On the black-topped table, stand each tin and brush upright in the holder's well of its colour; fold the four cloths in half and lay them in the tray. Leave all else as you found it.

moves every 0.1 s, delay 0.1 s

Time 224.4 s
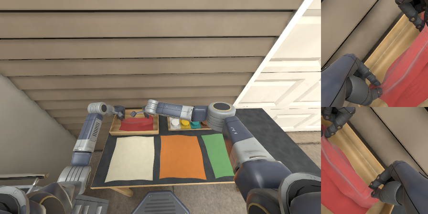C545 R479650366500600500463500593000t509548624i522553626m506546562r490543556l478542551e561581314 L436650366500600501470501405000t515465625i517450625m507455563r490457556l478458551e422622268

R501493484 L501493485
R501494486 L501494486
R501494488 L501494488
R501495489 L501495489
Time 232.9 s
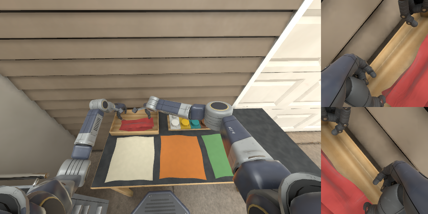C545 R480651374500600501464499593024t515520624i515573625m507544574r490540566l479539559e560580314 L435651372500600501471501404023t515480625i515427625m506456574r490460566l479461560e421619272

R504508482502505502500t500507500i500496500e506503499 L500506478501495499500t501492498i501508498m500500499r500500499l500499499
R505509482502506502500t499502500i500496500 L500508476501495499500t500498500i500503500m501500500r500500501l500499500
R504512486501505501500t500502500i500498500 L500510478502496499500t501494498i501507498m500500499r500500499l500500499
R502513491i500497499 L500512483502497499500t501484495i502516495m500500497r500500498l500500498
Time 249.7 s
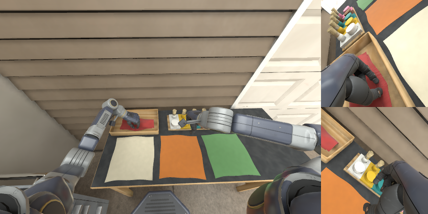C545 R541617326500600500487500599029t515517625i515577625m506544574r490540566l479539559e621564279 L459661354499600500400499496011t515471625i515434627m506457569r490459560l478459553e422614282

L500497499t500514499i500488499m500500502r500500504
Lm500500504l500500502
L500499499
Ll500500502
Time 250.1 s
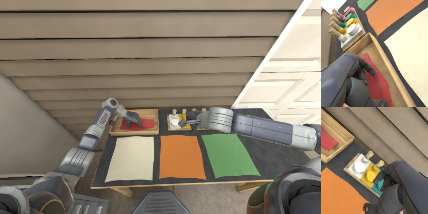C545 R541617326500600500487500599029t515517625i515577625m506544574r490540566l479539559e621564279 L459660354499600500400499496039t515491624i515417626m506457573r490460566l478460557e422614282

hold
Ll500500501
Ll500500501
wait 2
L500500499l501501501
L500501499
L500502499
L500502499
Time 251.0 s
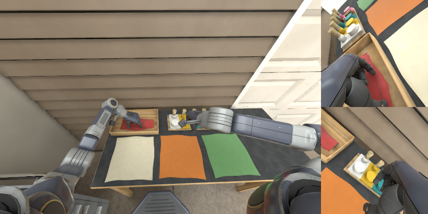C545 R541617326500600500487500599029t515517625i515577625m506544574r490540566l479539559e621564279 L459660354499600500400499496040t515491624i515416626m506456574r490460566l479461560e422614282

L500502499
L500503499
L500503499
L500502499
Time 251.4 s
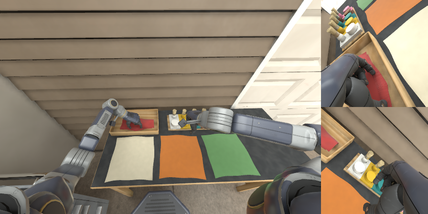C545 R541617326500600500487500599029t515517625i515577625m506544574r490540566l479539559e621564279 L459662354499600500400499496040t515491624i515416626m506456574r490460566l479461560e422614282

hold
hold
hold
L499501499
L499502499
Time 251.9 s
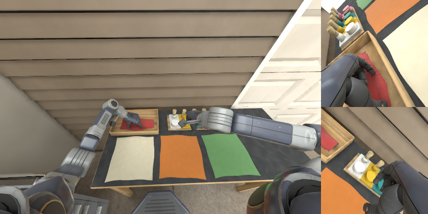C545 R541617326500600500487500599029t515517625i515577625m506544574r490540566l479539559e621564279 L459662354499600500400499496040t515491624i515416626m506456574r490460566l479461560e422614282

L500502499
L500503498
hold
L500503499i500499500
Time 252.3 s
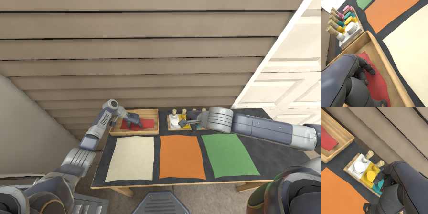C545 R541617326500600500487500599029t515517625i515577625m506544574r490540566l479539559e621564280 L459663355500600500400500496040t515491624i515416626m506456574r490460566l479461560e423614282

hold
Lt500499500
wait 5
Li500499500
hold
Li500498500
hold
Lt500498500
Lt500495500i500505500
hold
hold
Lt500496500i500505500
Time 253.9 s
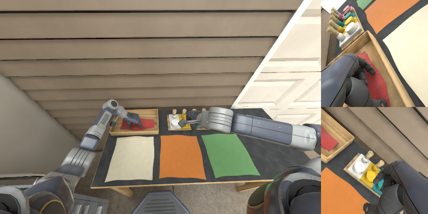C545 R541617326500600500487500599029t515517625i515577625m506544574r490540566l479539559e621564280 L459663355500600500400500496037t515489624i515417625m506456574r490460566l479461560e423614282

Li500505500
Lt500496500i500505500
Lt500496500
Lt501493499i501508499m500500499r500500499l500500499
Lt501485498i502516498m500500497r500500497l500500497
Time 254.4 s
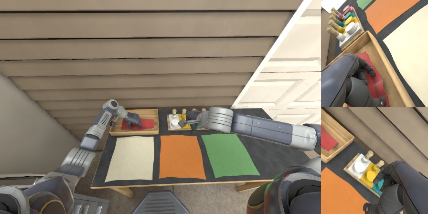C545 R541617326500600500487500599029t515517625i515577625m506544574r490540566l479539559e621564280 L459663355500600500400500496030t515484624i515422625m506456574r490460566l479461560e423614282

Lt502478496i503523496l501500497
Lt501484497i502516497m500500497r500500497
Lt500493499i500507499m500500497r500500497l501499497
L500501498t500501501i499499501m500500497
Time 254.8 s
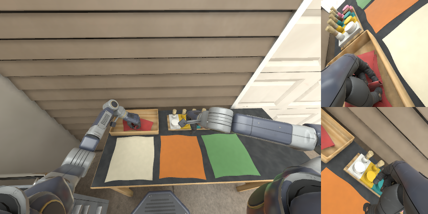C545 R541617326500600500487500599029t515517625i515577625m506544574r490540566l479539559e621564279 L459663355500600500400500496001t516465621i517442622m506456571r490460563l479461557e423614282

L500501498t500504502i499496502m500500497r500500497l500500498
L499502499t500504502m500500497r500499497l500500498
Li499496502r500499499l500499499
Li499496502m500499500r500498500l500499500
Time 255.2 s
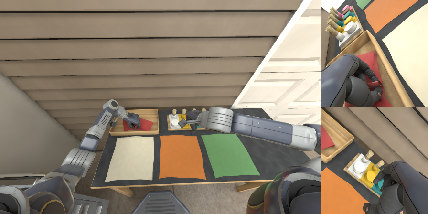C545 R541617326500600500487500599029t515517625i515577625m506544574r490540566l479539559e621564280 L459663355500600500400500496002t516466622i517441623m507456567r490460559l479460554e423614282

Lt499504502m500500502r500499502l500500502
Lm500500503r500500502
Lm500501503r500501503l500501502
Lt500499500i500501500m500500503
L500503499t500495498i500505499m500500499r500499500l501500500
L500502499t500493498i500507499m500500497r500500497l501499498
hold
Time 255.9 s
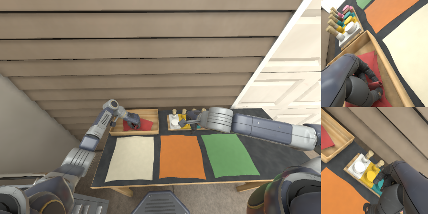C545 R541617326500600500487500599029t515517625i515577625m506544574r490540566l479539559e621564280 L459663355500600500400500496002t516466623i516441624m507456570r490459562l479461556e423614282

Lm500500497r500500497l500499498
Lt500496499i500504499m500500497r500499497l500500498
Li501504499l500500498
Lt501495499m500499498r499499498l500499498
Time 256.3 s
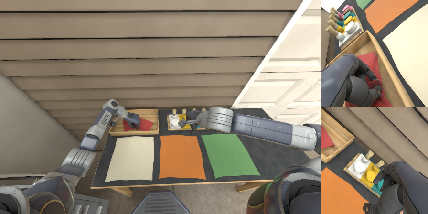C545 R541617326500600500487500599029t515517625i515577625m506544574r490540566l479539559e621564280 L459663355500600500400500496000t515462622i516445623m507456566r491459559l479459553e423614282

Li501504499m500499498
Lr499499499
L499502498t500494499i500505499m500499499r500499499
hold
L500499499t501492498i501507498
L499499499t501491497i501508497
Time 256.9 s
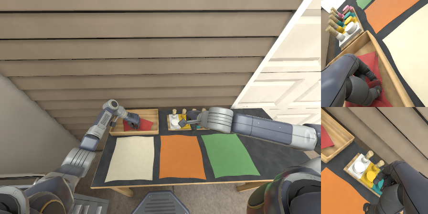C545 R541617326500600500487500599029t515517625i515577625m506544574r490540566l479539559e621564280 L459663355500600500400500496000t515462623i516446624m507455563r490457556l478458551e423614282

L499498499t501491497i501509497
L499495498
L500492499
L500491499t501490497
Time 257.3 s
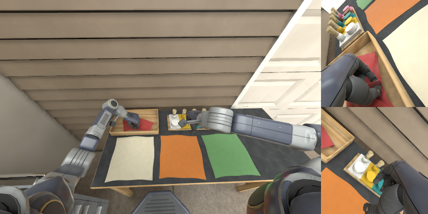C545 R541617326500600500487500599029t515517625i515577625m506544574r490540566l479539559e621564279 L459662354499600500400499496000t515461623i516446624m507455563r490457556l478458551e422614282

L500489499
L499488500
L499487500
L500485500i502510497
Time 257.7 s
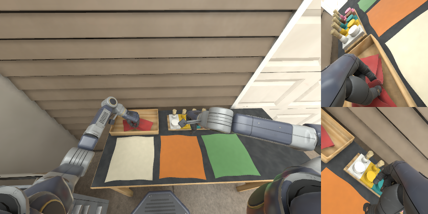C545 R541617326500600500487500599029t515517625i515577625m506544574r490540566l479539559e621564279 L458657354499600500400499496000t515461623i516446624m507455563r490457556l478458551e422613282

L500484500
L500483501t501489496i502510496
L499481502
L500479502t501488496i501510496
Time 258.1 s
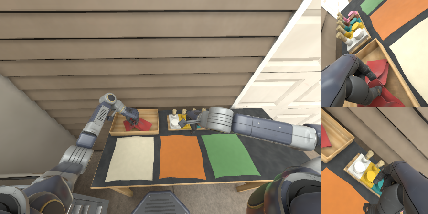C545 R541617326500600500487500599029t515517625i515577625m506544574r490540566l479539559e621564279 L459650355499600500400499496000t515462624i517447625m507455563r490457556l478458551e421612283

L500480502
L500480502
L500481502
L500482502
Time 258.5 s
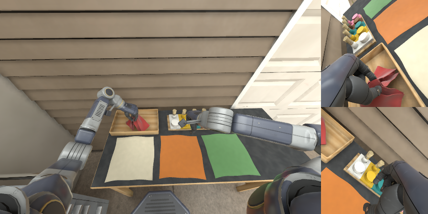C545 R541617326500600500487500599029t515517625i515577625m506544574r490540566l479539559e621564279 L458641357499600500400499496000t515462624i516447625m507455563r490457556l478458551e420609286

L500484501
L500485501
L500486501
L500488501
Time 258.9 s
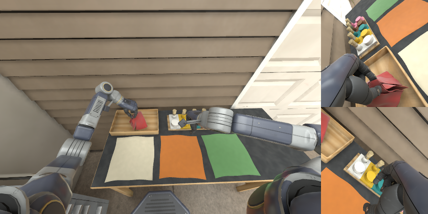C545 R541617326500600500487500599029t515517625i515577625m506544574r490540566l478539559e621564279 L458635358499600500400499496000t515461624i516447625m507455563r490457556l478458551e420606288

L500490500
L499491500
L499493500
hold
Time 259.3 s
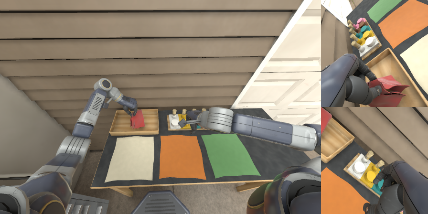C545 R541617326500600500487500599029t515517625i515577625m506544574r490540566l479539559e621564279 L458630358499600500400499496000t515461624i516447625m507455563r490457556l478458551e420604290

hold
hold
hold
hold
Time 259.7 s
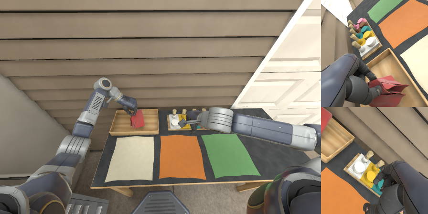C545 R541617326500600500487500599029t515517625i515577625m506544574r490540566l479539559e621564279 L458630358499600500400499496000t515461624i516447625m507455563r490457556l478458551e420603290

hold
hold
hold
hold
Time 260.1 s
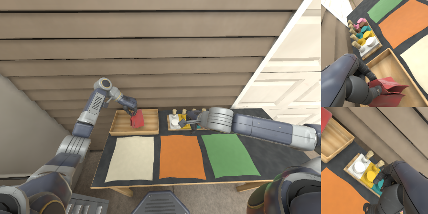C545 R541617326500600500487500599029t515517625i515577625m506544574r490540566l479539559e621564279 L458630358499600500400499496000t515461624i516447625m507455563r490457556l478458551e420603290

hold
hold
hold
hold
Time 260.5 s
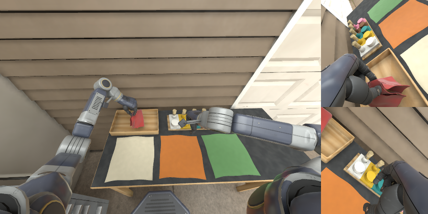C545 R541617326500600500487500599029t515517625i515577625m506544574r490540566l479539559e621564279 L458630358499600500400499496000t515461624i516447625m507455563r490457556l478458551e420603290

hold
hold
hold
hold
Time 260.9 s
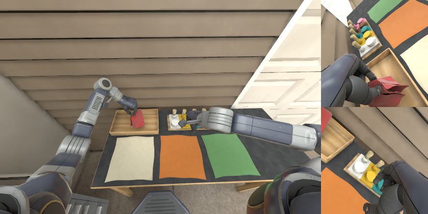C545 R541617326500600500487500599029t515517625i515577625m506544574r490540566l479539559e621564279 L458630358499600500400499496000t515461624i516447625m507455563r490457556l478458551e420603290

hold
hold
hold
R502499498 L501496498499498499500e497497501
R505499497 L502493496497496498500
